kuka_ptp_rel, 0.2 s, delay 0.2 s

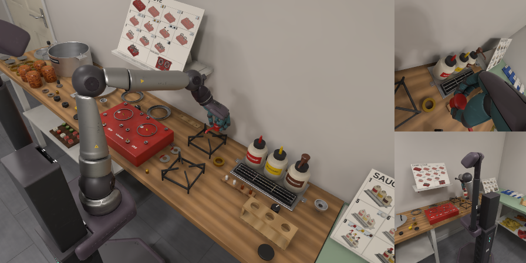R joints -37 20 -60 91 -9 51 46, 537 -162 236, -1 0 -100, 51 -86 0, 19, tips 16 28 124, 24 63 125, 6 63 126, -10 43 56, -22 42 51. Torso joints 616. Base. Camera -203 -622 942, 61 46 -65, 64 -77 5

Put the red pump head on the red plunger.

PTP_REL {A1 10.47, A2 6.01, A3 5.46, A4 -10.39, A5 5.97, A6 2.29, A7 -6.86}
GRIP(4.4)
